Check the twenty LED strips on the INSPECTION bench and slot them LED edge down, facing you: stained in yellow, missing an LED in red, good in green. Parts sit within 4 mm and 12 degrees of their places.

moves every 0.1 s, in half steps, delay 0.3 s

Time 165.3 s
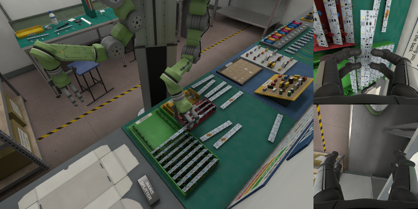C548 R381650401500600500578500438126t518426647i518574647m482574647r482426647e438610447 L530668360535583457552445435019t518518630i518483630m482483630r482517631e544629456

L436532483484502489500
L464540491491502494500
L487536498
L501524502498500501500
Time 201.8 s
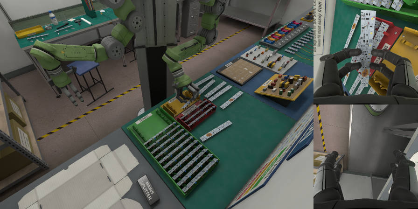C548 R381650401500600500578500437126t518426647i518574647m482574647r482426647e438610447 L539665400542575448432563537019t518518630i518483630m482483630r482517630e571616482

L497538502
L499520503
L501508502i500505498m500502500r500496499
hold
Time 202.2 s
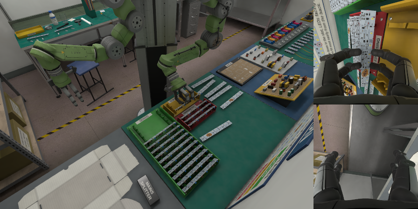C548 R381650401500600500578500438126t518426647i518574647m482574647r482426647e438610447 L537674403547566441459575552019t518518630i518483630m482483630r482517630e574617475

Le500514500
hold
hold
hold
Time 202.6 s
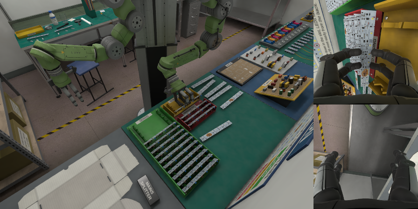C548 R381650401500600500578500438126t518426647i518574647m482574647r482426647e438610447 L537677404546566441459575552019t518518630i518483630m482483630r482517631e574618475

L494504506502498503500e495488496
L490508511504496507500e494488494
L488512512e495496491
L491516512502498503500e499506491
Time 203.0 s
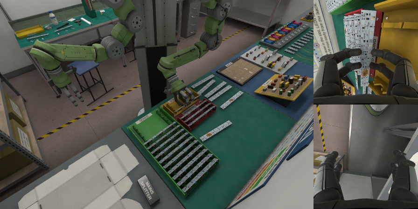C548 R381650401500600500578500438126t518426647i518574647m482574647r482426647e438610447 L537677404546567442459575552019t518518630i518483630m482483630r482517631e574619475

L493514511e498504489
L493512511e498504489
Le498502492
L499502503
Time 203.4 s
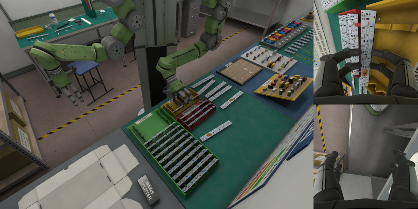C548 R381650401500600500578500438126t518426647i518574647m482574647r482426647e438609447 L534679406545569444455572553019t518518630i518483630m482483630r482517631e573618474

Lt500499499i500506496m500503499r500497498
hold
hold
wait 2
Li500503498m500502499r500499499
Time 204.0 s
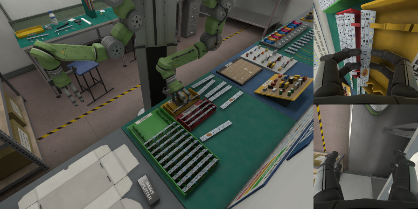C548 R381650401500600500578500438126t518426647i518574647m482574647r482426647e438609447 L534681407545569444455572553019t518518630i518483630m482482630r482516631e573618473

L500502504t500500501i500500501m500501500r500499500
Lt500501500i500499500m500499500r500501500
L500500504t500502500i500498500m500498500r500502500
L496490509t500503500i500498500m500498500r500504500
L491476512t500503500i500497500m500497500r500504500
L490454511498496504500m500498500r500504500
L496442505496488512500r500503500
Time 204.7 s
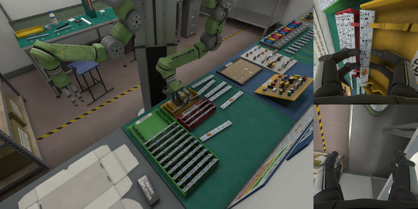C548 R381650401500600500578500438126t518426647i518574647m482574647r482426647e438609447 L533681407545569444455572553022t518518630i518481630m482481631r482517631e573618472

L510450494490468530500
L524470481485450544500
L528484473483440553500
L530490472483438553500
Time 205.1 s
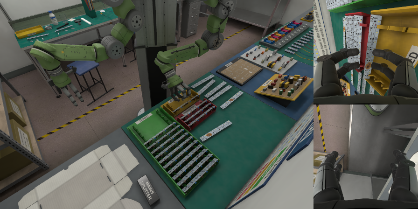C548 R381650401500600500578500438126t518426647i518574647m482574647r482426647e438609447 L532672409544571445447570549027t518521630i518478630m482478631r482521631e575616472

L530492472485438549500
L530494472486436546500
L530496472488432545500
L530496472489432544500
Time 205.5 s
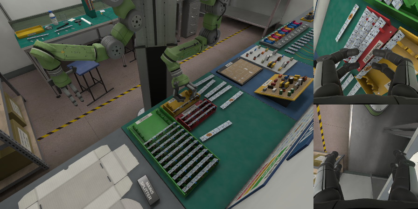C548 R381650401500600500578500438126t518426647i518574647m482574647r482426647e438609447 L537669404537581454412546511028t518521630i518478631m482478631r482522631e573616482

L530496472493430542500
L530498472493428539500
L530498472494428536500
L532500471498426534500
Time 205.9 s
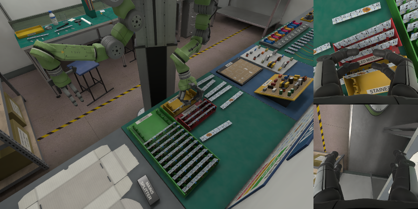C548 R381650401500600500578500438126t518426647i518574647m482574647r482426647e438609447 L543668398529589464408515464028t518521630i518478631m482478631r482522631e562618489

L532500469501426532500
L534500467503424531500
L536502466503424528500
L539506464504424526500
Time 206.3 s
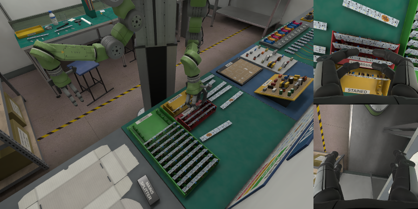C548 R381650401500600500578500438126t518426647i518574647m482574647r482426647e438609447 L549668392520595475438493422028t518521630i518478630m482478631r482522631e551621484

L543508459506422522500
L547510457508422521500
L552516452509426518500
L556522447511432514500
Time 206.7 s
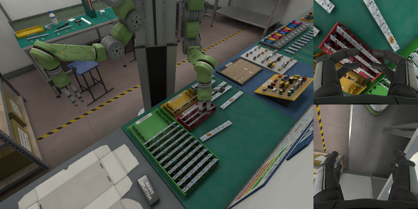C548 R381650401500600500578500438126t518426647i518574647m482574647r482426647e438609447 L555669386512598485483488402028t518521630i518478630m482478631r482522631e546624470

L555526448509450511500
L551524453506468506500
L538522467501486502500
L525516480500496500500
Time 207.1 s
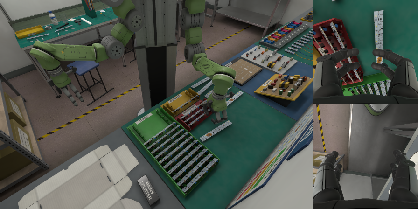C548 R381650401500600500578500438126t518426647i518574647m482574647r482426647e438609447 L567673374502600498542497409028t518521630i518478630m482478631r482522631e548625452

L512508493
L503500498499500498500
hold
hold
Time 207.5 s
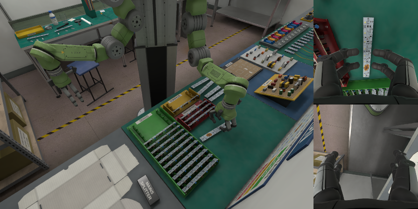C548 R381650401500600500578500438126t518426647i518574647m482574647r482426647e439609447 L574678368500600500551501414028t518521630i518478630m482478631r482522631e552624442

hold
L499510498
L496522498498500501500
L495534499
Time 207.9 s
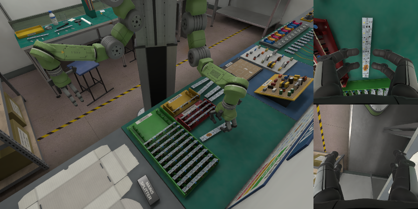C548 R381650401500600500578500438126t518426647i518574647m482574647r482426647e439609447 L574677368501600500551500414028t518521630i518478630m482478631r482522631e552624441

L496538498
L497536499
L498528501
L500514500
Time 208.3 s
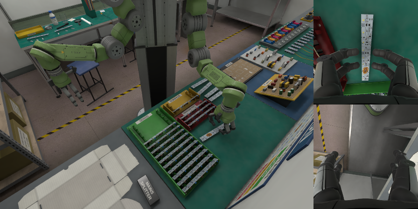C548 R381650401500600500578500438126t518426647i518574647m482574647r482426647e438609447 L573683367500600500551500414028t518521630i518478630m482478631r482522631e552625441

hold
hold
hold
hold
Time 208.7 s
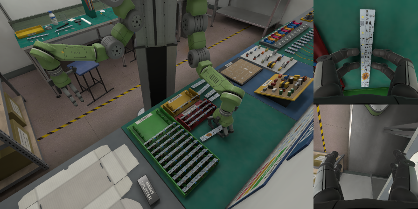C548 R381650401500600500578500438126t518426647i518574647m482574647r482426647e438609447 L573688367500600500551500414028t518521630i518478630m482478631r482522631e552626441

hold
L501500502
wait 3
Lt500494501i500505500m500505500r500495500
L502500503
Li500505500m500505500r500495500
Lt500502500i500499500m500501500r500495500
Lt500501499i500503499m500503499r500497499
Lt500498498i500506497m500506497r500495497
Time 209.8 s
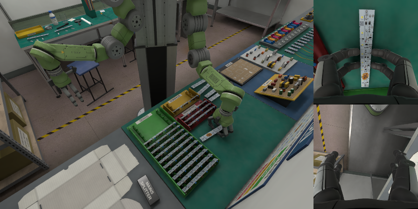C548 R381650401500600500578500438126t518426647i518574647m482574647r482426647e438609447 L573688367500600499551499414023t518519631i518480631m482480631r482520631e552626441

Lt500495497i500510496m500509495r500492495
L499498503t500497498i500507497m500507497r500493496
L498488501t500498499i500504498m500504498r500495498
L500474500i500503499m500503499r500496499
